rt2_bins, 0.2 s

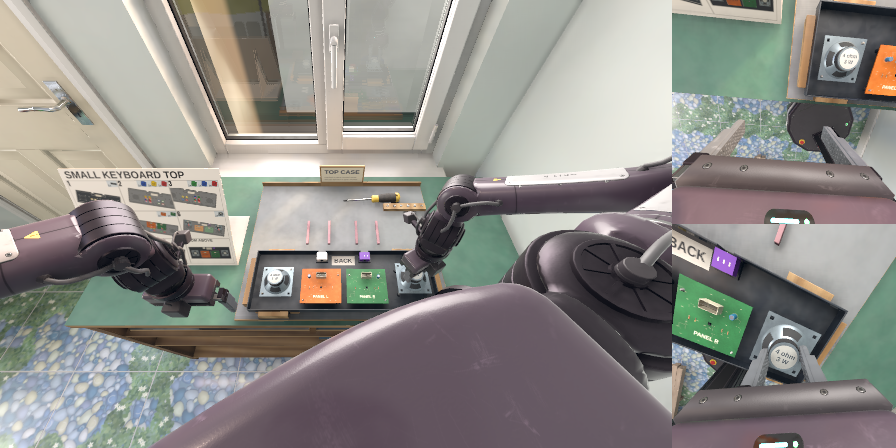R 253 -362 96, 0 0 -100, 0 -100 0, 43. L 404 123 174, 0 0 -100, -50 -86 0, 110. Base. Head -30 55. Camera 117 -38 727, 49 -29 -82, -50 -87 0

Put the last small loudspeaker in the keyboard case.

0 128 128 121 127 127 128 180 128 128 128 128 128 128 0 128 128 128 128 128
